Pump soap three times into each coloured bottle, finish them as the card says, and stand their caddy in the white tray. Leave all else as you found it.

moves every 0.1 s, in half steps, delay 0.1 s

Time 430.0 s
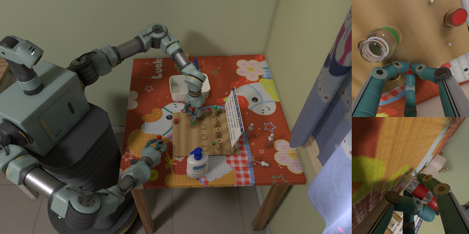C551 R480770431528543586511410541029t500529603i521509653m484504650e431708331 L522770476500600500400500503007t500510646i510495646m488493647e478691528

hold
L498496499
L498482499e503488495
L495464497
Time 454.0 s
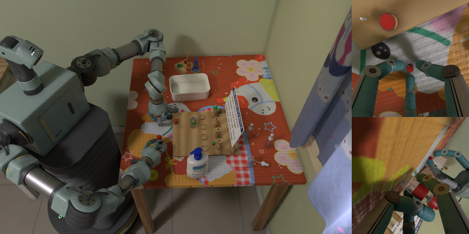C551 R480771431528543586511410541029t500529603i521509653m484504651e431707331 L479772467500600501515501401024t500520647i517490646m483490647e471703536

hold
hold
Lt500497500i498501500m503502500
Lt500496500i497502500m504503500
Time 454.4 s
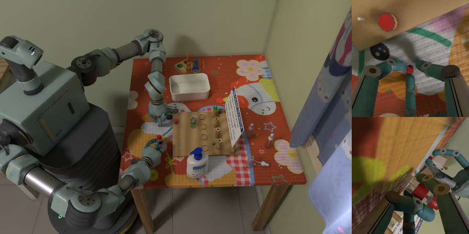C551 R480771431528543586511410541029t500529603i521509653m484504651e431707331 L479773467500600501515501401023t500520646i517490646m483490646e471703536

Lt500495500
Lt500495500i497502500m504503500
Lt500496500i497502500m504502500
Lt500495500i497502500m504502500
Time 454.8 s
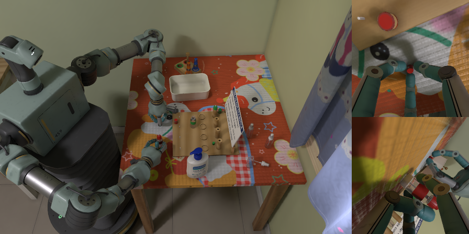C551 R480771431528543586511410541029t500529603i521509653m484504651e431707331 L479773467500600501515501401015t500515646i514492646m486492647e471703536

Lt500495500i496502500m505502500
Lt500495500i496502500m505502500
Lt500498499i497502498m504502498
Lt500495497i492505495m508505495
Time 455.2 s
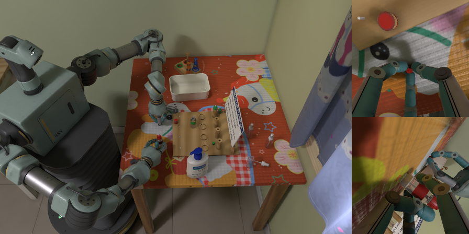C551 R480771431528543586511410541029t500529603i521509653m484504651e431707331 L479772467500600501515501401009t500511647i512492647m489494647e471703536

Lt500493495i489507493m512507492
Lm511506493
Li490506494m510505494
hold
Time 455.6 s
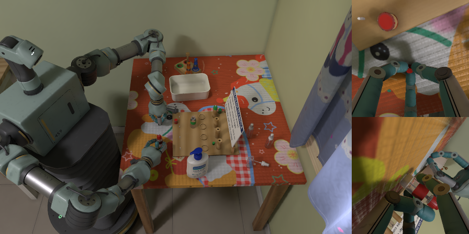C551 R480771431528543586511410541029t500529603i521509653m484504651e431707331 L479773467500600501515501401007t500511646i511493646m490495646e471703536

hold
hold
L498494499
L498478499
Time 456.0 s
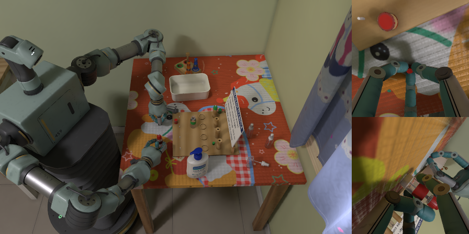C551 R480771431528543586511410541029t500529603i521509653m484504651e431707331 L479773467500600501515501401007t500511646i511494646m490495646e471703536

L499456496
L499428490
L501402481
L500380466
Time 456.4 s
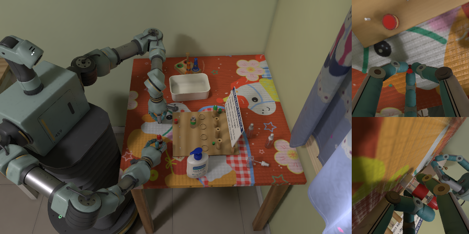C551 R480771431528543586511410541029t500529603i521509653m484504651e431707331 L479767467500600501516501401007t500511646i511494646m490495646e472701536

L501370449
L502394416
L503430384
L503468365
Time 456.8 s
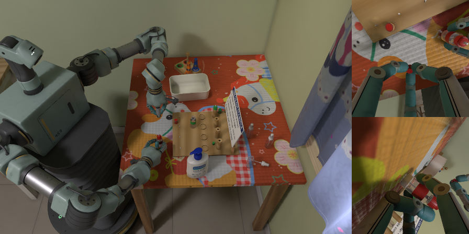C551 R480771431528543586511410541029t500529603i521509653m484504651e431707331 L480746456500600500515500401007t500511646i511494646m490495646e482694522

L503490365
L501512399
L498526440
L498526473
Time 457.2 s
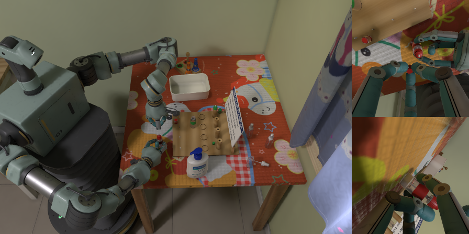C551 R480771431528543586511410541029t500529603i521509653m484504651e431707331 L480744437500600501515501401007t500511646i511494646m490495646e491694505

hold
hold
hold
hold
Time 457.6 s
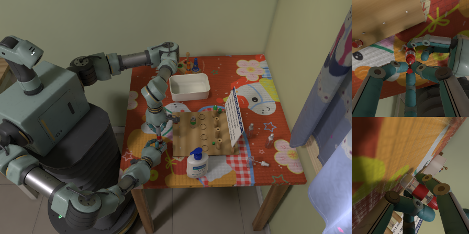C551 R480771431528543586511410541029t500529603i521509653m484504651e431707331 L481748434500600501515501401007t500511646i511494646m490495646e492697502

hold
L498504499
L496512499
L496514499
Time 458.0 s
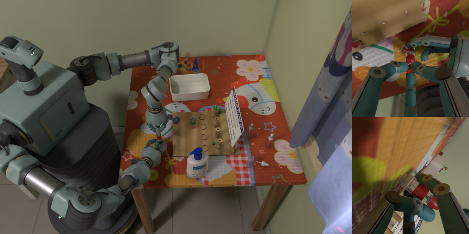C551 R480771431528543586511410541029t500529603i521509653m484504651e431707331 L481748434500600501515501401007t500511646i511494646m490495646e492697502

L498512499
L498510499
L498508499
L498506499
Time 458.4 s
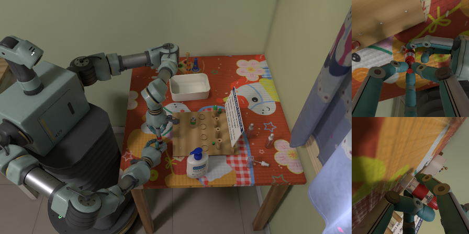C551 R480771431528543586511410541029t500529603i521509653m484504651e431707331 L480750434500600501515501401007t500511646i511494646m490495646e492698502

hold
L498500501
L498500501
hold
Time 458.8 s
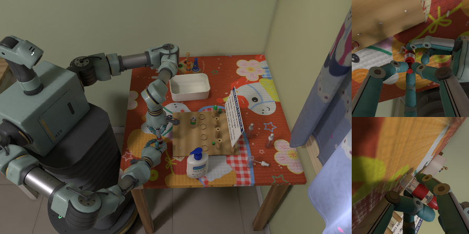C551 R480771431528543586511410541029t500529603i521509653m484504651e431707331 L480751434500600501515501401007t500511646i511494646m490495646e492699502

hold
hold
hold
hold
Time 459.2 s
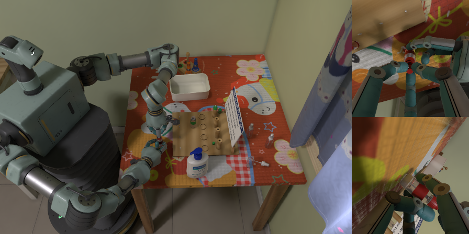C551 R480771431528543586511410541029t500529603i521509653m484504651e431707331 L480751434500600501515501401007t500511646i511494646m490495646e492699502

Lt500496498i495503497m505502497
L498498499t500499500i499500500m501500500
Lt500502500i501499500m499499500
Lt500503500i502499500m498499500
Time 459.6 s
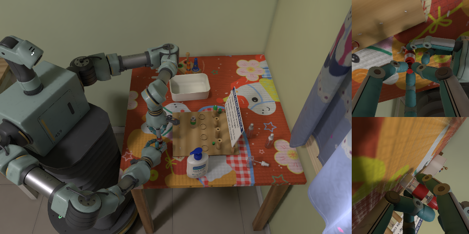C551 R480771431528543586511410541029t500529603i521509653m484504651e431707331 L481751434500600501515501401008t500511646i512493646m490495646e492699502

Lt500504500i503498500m497498500
Lt500504500i503498500m497498500
Lt500504500m497498500
Lm497498500
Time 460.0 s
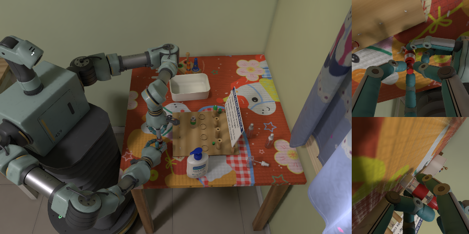C551 R480771431528543586511410541029t500529603i521509653m484504651e431707331 L481752434500600501515501401015t500515646i514492646m487493646e492699502

Lt500502500
hold
hold
hold
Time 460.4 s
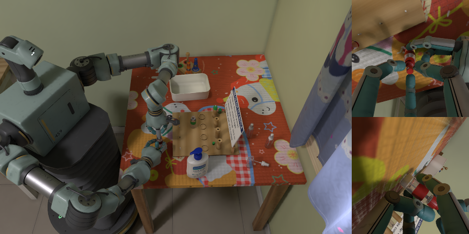C551 R480771431528543586511410541029t500529603i521509653m484504651e431707331 L480752434500600501515501401020t500518646i515491646m484491646e492699502

hold
hold
hold
hold
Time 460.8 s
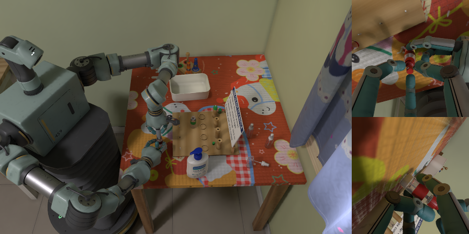C551 R480771431528543586511410541029t500529603i521509653m484504651e431707331 L480752434500600501515501401020t500518646i515491646m484491646e492699502

L498496501
L498494501
L498490501
L498488501498500499500
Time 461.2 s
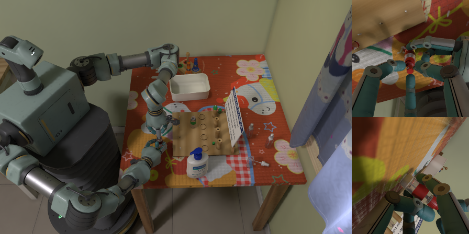C551 R480771431528543586511410541029t500529603i521509653m484504651e431707331 L481751434500600501515501401020t500518646i515491646m484491646e492699502

L498480501
L498472501
L498470501
hold
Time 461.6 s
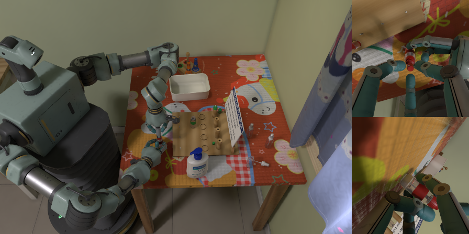C551 R480771431528543586511410541029t500529603i521509653m484504651e431707331 L481748434500600499515499401020t500518646i515491646m484491646e492697503

hold
hold
hold
Lt500496500i497502500m503501500
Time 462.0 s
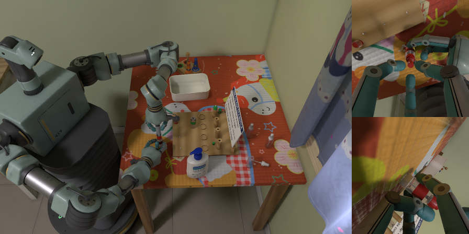C551 R480771431528543586511410541029t500529603i521509653m484504651e431707331 L481747434500600499515499401020t500518646i515491646m484491646e492696503

L499496496502500499500m504502500
Lt500496500
Lt500496500i497502500m504502500
L498498499t500496500i497502500m504502500
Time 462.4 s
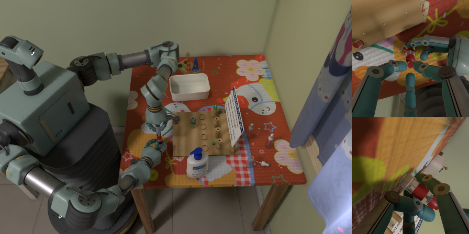C551 R480771431528543586511410541029t500529603i521509653m484504651e431707331 L481746434500600500515500401014t500515646i513492646m487492646e492696502

Lt500496500i497502500m504502500
Lt500496500i496502500m504502500
Lt500496500i496502500m504503500
Lt500496500i496502500m504503500
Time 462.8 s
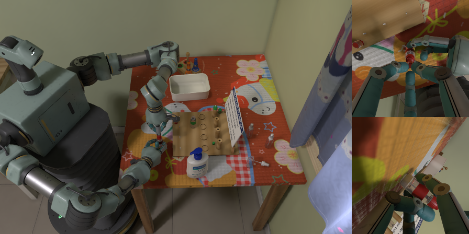C551 R480771431528543586511410541029t500529603i521509653m484504651e431707331 L481746434500600500515500401005t500510646i510494646m491495647e492696502

L498500499t500496500i496502500m504503500
Lt500496500i496503500m504502500
Lt500497498i497502498m504503497
Lt500495498i494504497m507504496
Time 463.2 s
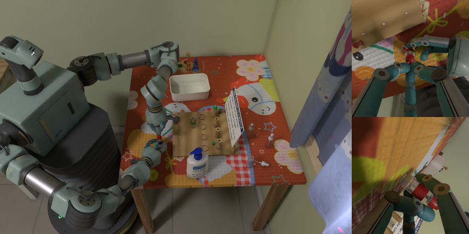C551 R480771431528543586511410541029t500529603i521509653m484504651e431707331 L481747434500600500515500401000t500507648i507496648m493496648e492696502

Lt500494497
Lm507504497
hold
L498500501
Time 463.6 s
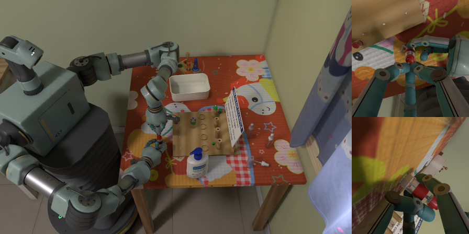C551 R480771431528543586511410541029t500529603i521509653m484504651e431707331 L481747434500600500515500401000t500507647i507496647m494496648e492696502

L496502501
L496504501
L496504499
L498504499
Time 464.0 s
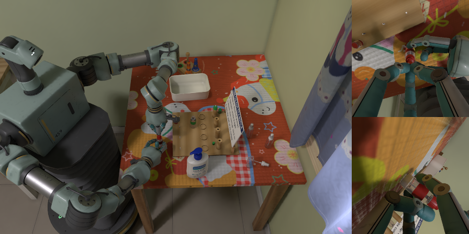C551 R480771431528543586511410541029t500529603i521509653m484504651e431707331 L481747434500600500515500401000t500507647i507496647m494496648e492696502

Lt500495497
L498502501
L498502501
L498504501m506503496
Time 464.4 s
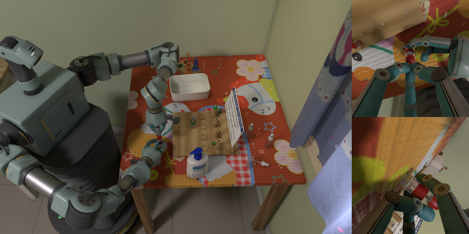C551 R480771431528543586511410541029t500529603i521509653m484504651e431707331 L481748434500600500515500401000t500507647i507496647m494496648e492697502

Lt500492496i490506494m511506493
Lt500483490i479512485m521512484
Lt500475484i471517475m530518474
hold
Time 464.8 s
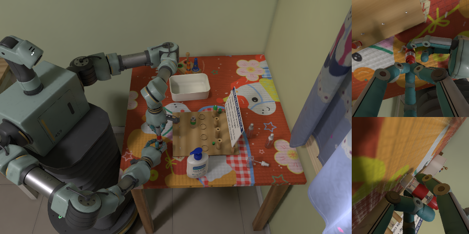C551 R480771431528543586511410541029t500529603i521509653m484504651e431707331 L481749434500600500515500401000t500506646i506496647m494496647e492697502

hold
hold
hold
hold
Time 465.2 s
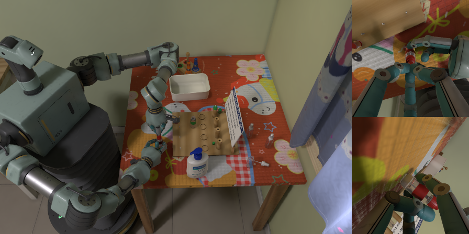C551 R480771431528543586511410541029t500529603i521509653m484504651e431707331 L481749434500600500515500401000t500505646i506496647m494496647e492697502

hold
hold
hold
L498502499
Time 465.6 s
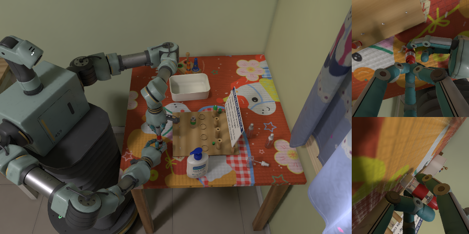C551 R480771431528543586511410541029t500529603i521509653m484504651e431707331 L481749434500600500515500401000t500505646i506496647m494496647e492697502

L499504498
L499506498
L499510498
L498514499
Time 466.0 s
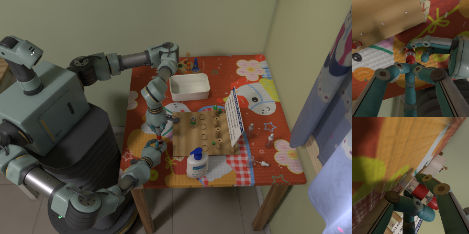C551 R480771431528543586511410541029t500529603i521509653m484504651e431707331 L481749434500600500515500401000t500505646i506496647m494496647e492697502

L498516499
L498518501
L500520500
L500524500
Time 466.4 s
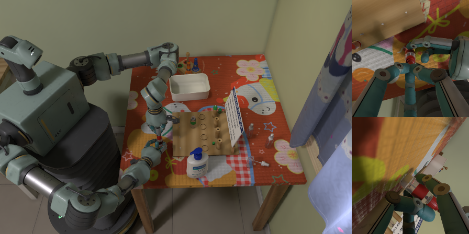C551 R480770431529543586511410541029t500529603i520509653m483504651e431707331 L481750434501600500515500401000t500505646i506496647m494496647e492698502

L499522498
hold
hold
hold
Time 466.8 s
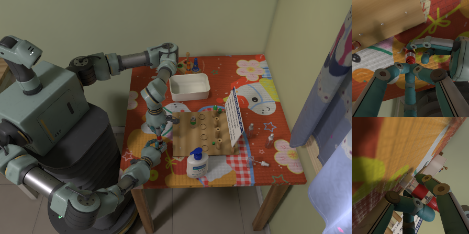C551 R480770431529543586511410541029t500529603i520509653m483504651e431707331 L481750434501600500515500401000t500505646i506496647m494496647e492698502

hold
L498510501t500477485m529518475
L498496501t500486490i480512484m520512483
L498476501t500504497i499501495m501501495
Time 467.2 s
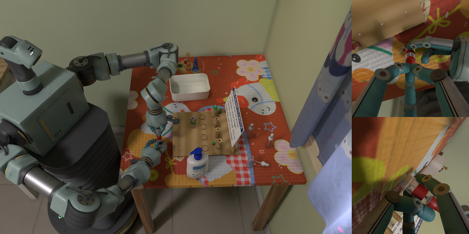C551 R480770431529543586511410541029t500529603i520509653m483504651e431707331 L481750434501600500515500401000t500505646i506496647m494496647e492698502

L499458502t500517500i513493499m487493499
L502444514500504500500t500518501i515492501m485492501
L511452530500508500500t500514502i513492502
L531482560500512500500
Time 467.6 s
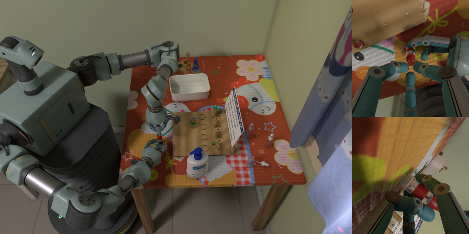C551 R480771431528543586511410541029t500529603i520509653m483504651e431707331 L481745434500600500515500401017t500518646i514492645m487492645e492695503

L548516588498514501500m497498500
L558544608500514500500
L561560613500514500500
L557564606500514500500
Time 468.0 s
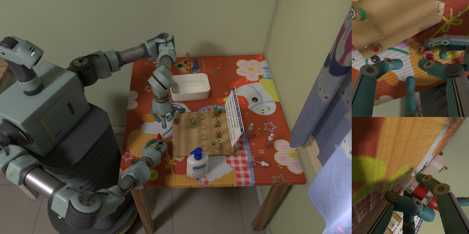C551 R480771431528543586511410541029t500529603i520509653m483504651e431707331 L489747450500600500506500400031t500524647i521488646m479488647e483695521

L549566594500514500500
L535558569499512498500
L522546544501508498500
L510528520
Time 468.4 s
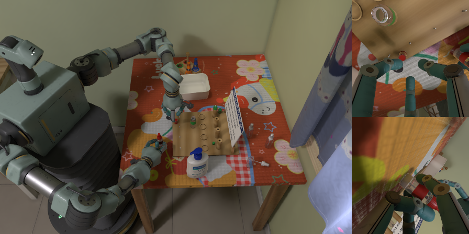C551 R480771431528543586511410541029t500529603i520509653m483504651e431707331 L497757464499600499499499400032t500524647i521488646m479488647e476697531

L502512506500502500500
L498502501
hold
hold
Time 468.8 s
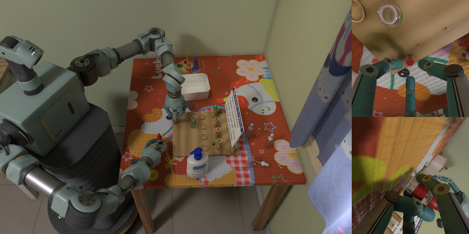C551 R480771431528543586511410541029t500529603i520509653m483504651e431707331 L499761466500600500497500400032t500524647i521488646m479488647e475698532

hold
L499516498502500499500
L499532498
L500542500
